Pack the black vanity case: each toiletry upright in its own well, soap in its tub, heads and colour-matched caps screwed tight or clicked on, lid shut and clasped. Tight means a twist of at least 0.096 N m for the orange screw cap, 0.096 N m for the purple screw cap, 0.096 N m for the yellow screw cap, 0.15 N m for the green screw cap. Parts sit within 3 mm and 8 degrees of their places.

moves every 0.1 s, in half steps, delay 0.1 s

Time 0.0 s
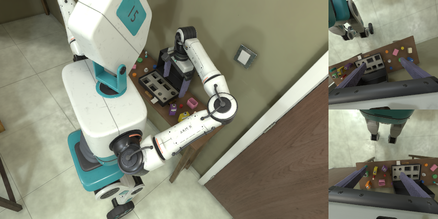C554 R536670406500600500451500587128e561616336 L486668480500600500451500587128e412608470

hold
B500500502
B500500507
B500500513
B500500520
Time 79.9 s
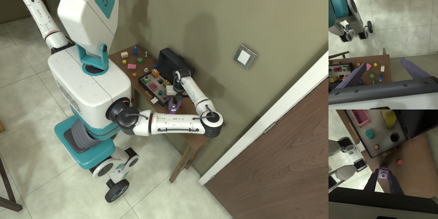C554 R547732418500600500600500510035e567654346 L434682515500600500431500572128e365623487

R500464500e496478499
R500438500
R499418502499498502500
R495412516499488502500
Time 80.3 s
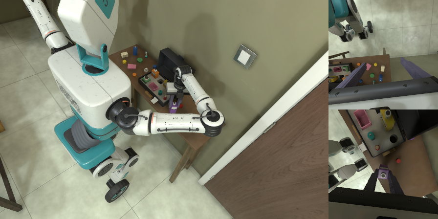C554 R547724418500600501600500510035e566650345 L434682515500600500431500572128e365623487

R489418532500472500500
R483442556498446499500
R477470576498424499500e492482583
R476490581500414500500e490492582
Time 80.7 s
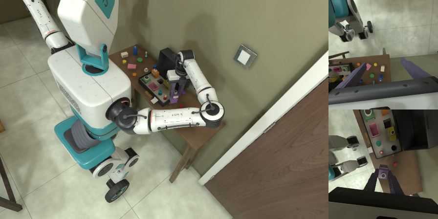C554 R545707425500600500595500532035e565643353 L434682515500600500431500572128e365623487

R477500576502410501500e488502575
R479502573503408500500
R479502570503408500500
R479502570503410500500
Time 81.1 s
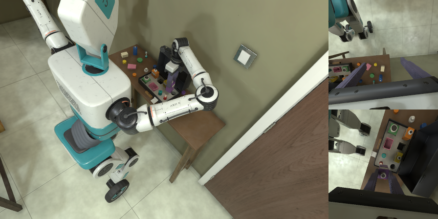C554 R540706440500600499560501580035e562643371 L434682515500600500431500572128e365623487

R479502570501410498500
R478500572501408498500
R478504575500410500500
R477516576502416501500
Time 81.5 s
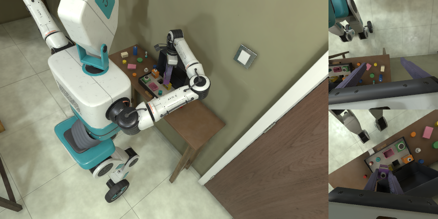C554 R534706458500600500486500599035e557646387 L434682515500600500431500572128e365623487

R479532570503428500500
R487548551501450498500e474520538
R493558531501474498500
R496552515503490500500
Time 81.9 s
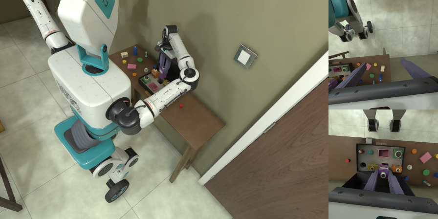C554 R530713472500600499438501578035e549651400 L434682515500600500431500572128e365623487

R500540503
R501522498
hold
hold
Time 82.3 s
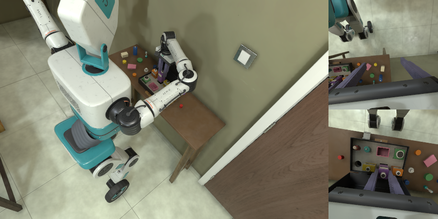C554 R529721474500600500434500576035e549655401 L434682515500600500431500572128e365623487

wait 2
R500502500
R500506500
R500510500
R500512500
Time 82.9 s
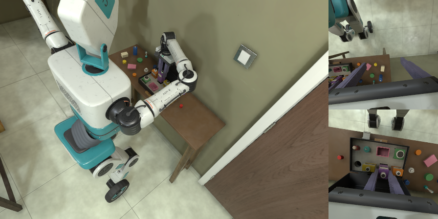C554 R529722474500600500435500576035e549655401 L434682515500600500431500572128e365623487

R500512500
R500512500
R500512500
R500512500
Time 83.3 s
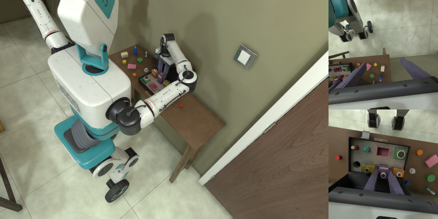C554 R529724474500600500435500576035e549656401 L434682515500600500431500572128e365623487

R500510500
R500510500
R500512500
R500512500
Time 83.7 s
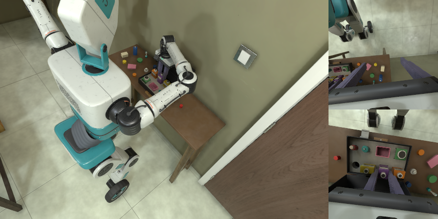C554 R529727474500600500435500576035e549658401 L434682515500600500431500572128e365623487

R499510502
R499510502
R500512500
hold
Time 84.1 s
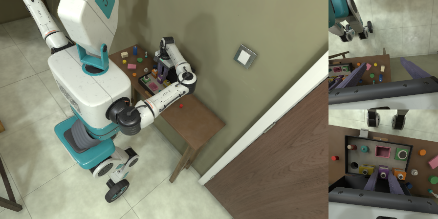C554 R529730474500600500435500576035e549659401 L434682515500600500431500572128e365623487

hold
R500500500
hold
R500500500500500500510
R500500500500500500506
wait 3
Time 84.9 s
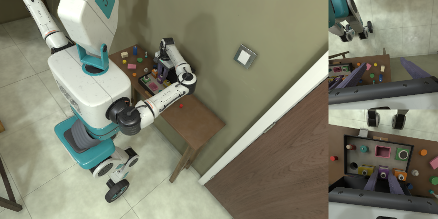C554 R529731474500600500435500576035e549660401 L434682515500600500431500572128e365623487

hold
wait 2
R500486500
R501468498
R506448492
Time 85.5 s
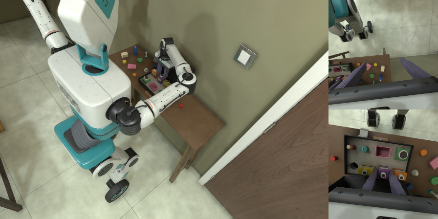C554 R529730474500600500435500576041e549659401 L434682515500600500431500572128e365623487

R514438480
R530452460
R546474440
R555494426
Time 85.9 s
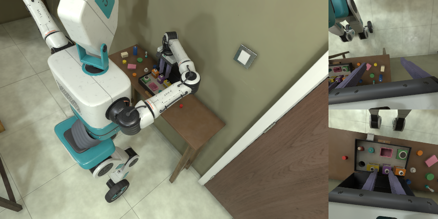C554 R532719471500600501435500576041e552653396 L434682515500600500431500572128e365623487

R557504420
R558510419
R558510419
R558512419
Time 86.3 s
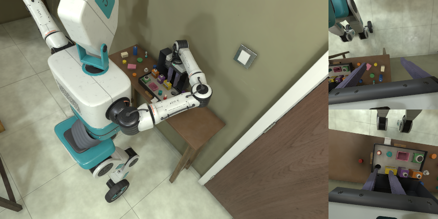C554 R546718452500600501435499576041e562654378 L434682515500600500431500572128e365623487

R557514423e519504423
R550526432
R538538446
R526552465
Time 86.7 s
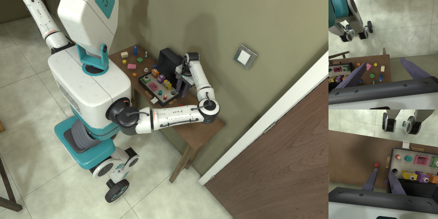C554 R558722436500600501435499576041e567656361 L434682515500600500431500572128e365623487

R516558480498500499500
R506550492
R501536498
R500518500
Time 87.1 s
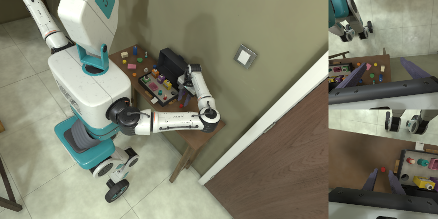C554 R562733430500600500435500576041e568661355 L434682515500600500431500572128e365623487

hold
R500500500
hold
hold
R500514500
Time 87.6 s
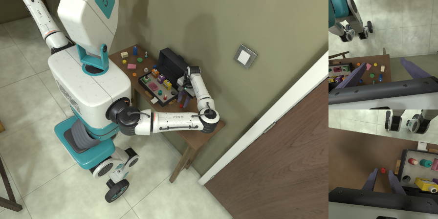C554 R562736430500600500435500576041e568662356 L434682515500600500431500572128e365623487

R502530501
R502536501
R500532500
R498520499
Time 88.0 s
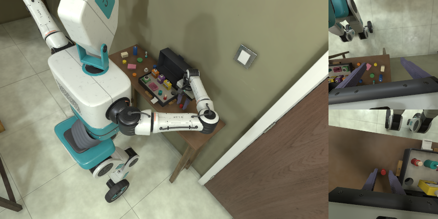C554 R562742430500600500435500576041e568665356 L434682515500600500431500572128e365623487

R500506500
hold
hold
hold
R500500500500500500460
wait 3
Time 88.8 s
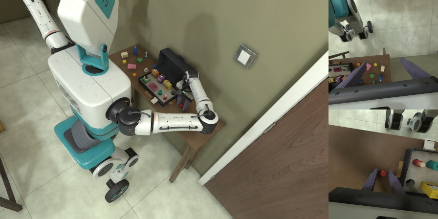C554 R562743430500600500435500576041e568666356 L434682515500600500431500572128e365623487

hold
hold
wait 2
R500486500
R497470500
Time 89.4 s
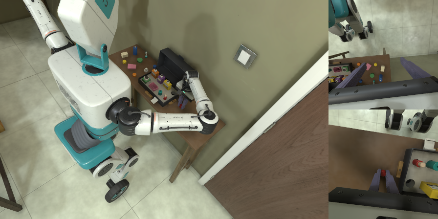C554 R562744430500600500435500576018e568666356 L434682515500600500431500572128e365623487

R486450504
R470438509e498468509
R445442517e496466527
R427452523
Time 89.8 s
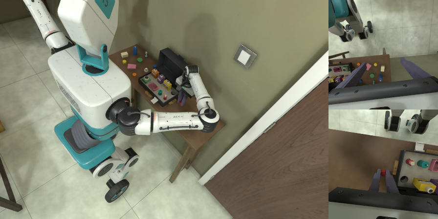C554 R559734431500600501435500576018e568661357 L434682515500600500431500572128e365623487

R420460525499498502500
R424466524
R438474519
R457486514
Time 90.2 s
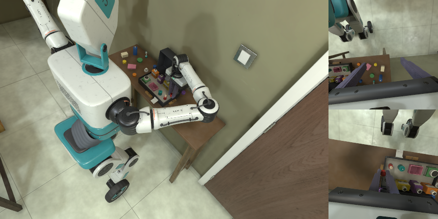C554 R544725436500600500434500575018e566656366 L434682515500600500431500572128e365623487

R477504507
R490518502
R498516499
R500506500
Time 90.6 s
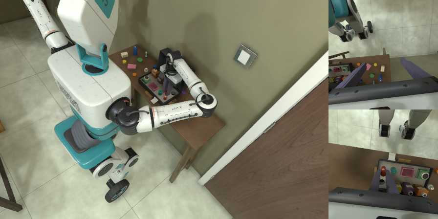C554 R536724438500600500434500575018e565656369 L434682515500600500431500572128e365623487

hold
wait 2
R500502500
R500506500
R500510500
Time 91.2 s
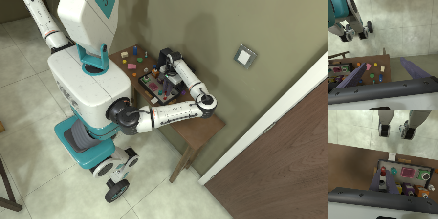C554 R536725438500600500434500575018e565657369 L434682515500600500431500572128e365623487

R502512501
R500512500
R500512500
R500512500
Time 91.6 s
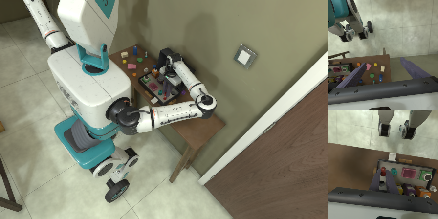C554 R536727439500600500434500575018e565658370 L434682515500600500431500572128e365623487

R500510500
R500510500
R500512500
R500512500
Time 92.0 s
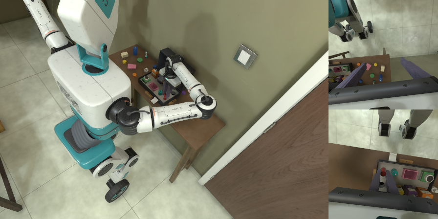C554 R536730439500600500434500575018e566659370 L434682515500600500431500572128e365623487

R500514500
R500518500500500500500
R500520500
hold
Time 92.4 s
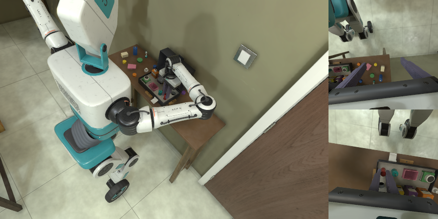C554 R536731439500600500434500575018e566659370 L434682515500600500431500572128e365623487

R500518497
R500514497
R501508498
R501504498
R501502498
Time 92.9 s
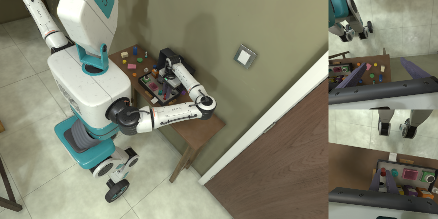C554 R536731439500600500434500575018e566659370 L434682515500600500431500572128e365623487

hold
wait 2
L499500502
L496500502500496497500
L492500504498494496500
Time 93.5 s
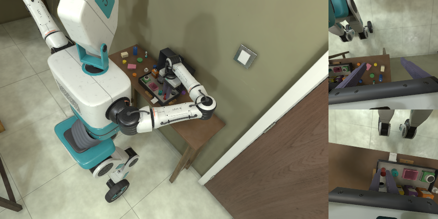C554 R536731439500600500434500575018e566659369 L434682515500600500431500572128e365623487

L489500507498492496500
L485500509498490493500e482514493
L484502507496488492500
L484502507495486491500
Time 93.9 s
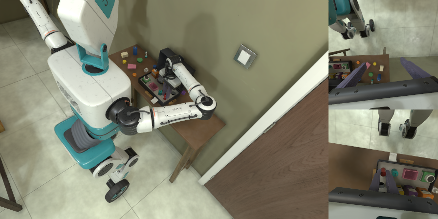C554 R536731439500600500434500575018e566660369 L431682516504600499426504568128e361626486

R500502500 L482506509495484491500
L482508509493484489500
L485510506492484488500e476538498
L489512504490486487500
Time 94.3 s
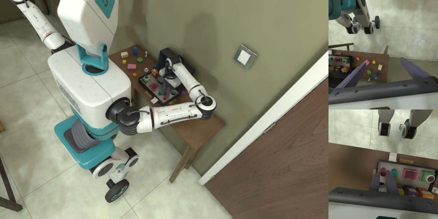C554 R536731439500600500434500575018e566660370 L427683518513599495420513558128e355634486

L495514503487486487500
L500518503487486487500e487552510
L508520499487488487500e492562516
L515518497487492487500e499560520
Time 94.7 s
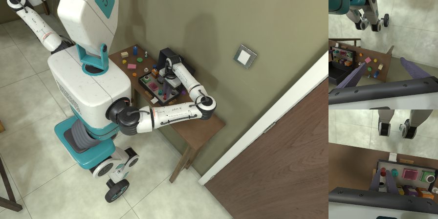C554 R536731439500600500434500575018e566660370 L426686519524596489416527547128e350644486

L521518496486494489500e506552521
Re498494499 L529516493488496490500e513548526
L536514491488500493500e519552531
L544510490488502493500e529542534
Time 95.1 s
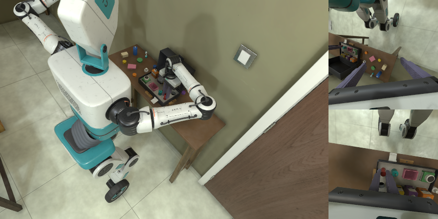C554 R536731439500600500434500575018e566659370 L431690518534592480417539539128e351656491

L547508489491504495500e535536533
L547504489494508498500e539530534
L546502491497512500500
L543506494502514504500
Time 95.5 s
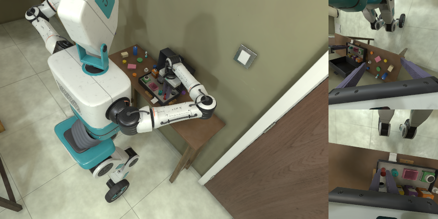C554 R536731439500600500434500575018e565658370 L440692516537589474419545539128e359665499

L540508499508518506500
L537506505511520509500e556500533
L533502506514520511500
L529496508517520511500
